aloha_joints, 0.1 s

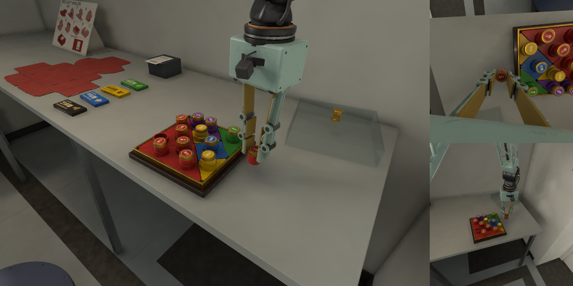R joints 42 46 99 0 34 -32, 631 -540 902, 1 -1 -100, 17 99 -1, 33. Torso joints 155. Base. Camera 203 -745 1236, 65 50 -57, 61 -79 1
[0.731, 0.804, 1.732, -0.007, 0.593, -0.552, 0.19, 0.155, 0.000, 0.000, 0.000]

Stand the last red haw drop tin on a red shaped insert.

[0.711, 0.746, 1.774, -0.012, 0.616, -0.563, 0.15, 0.155, 0.000, 0.000, 0.000]
